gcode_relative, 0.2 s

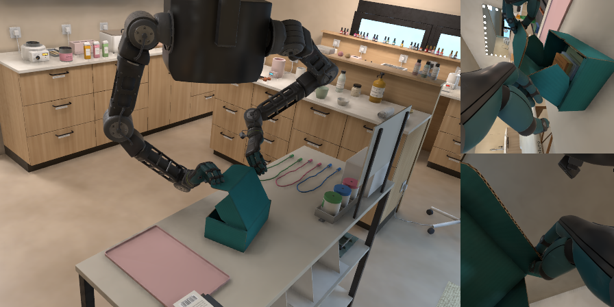R 190 2 1063, 95 32 -4, 3 4 100, 0, tips 16 40 124, 21 53 125, 3 52 125, -12 50 122. L 80 210 1034, 53 41 -74, -68 73 -8, 29, tips 15 -24 124, 21 -66 125, 4 -69 125, -12 -69 121. Base. Camera 1311 -389 1770, -84 31 -45, 30 95 11

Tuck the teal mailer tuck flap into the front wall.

T2 G91 G1 X20.5 Y14.2 Z6.2 A-5.5 B6.0 C1.2 S30.0
T2 M100 (index) 0.2 -1.4 0.3
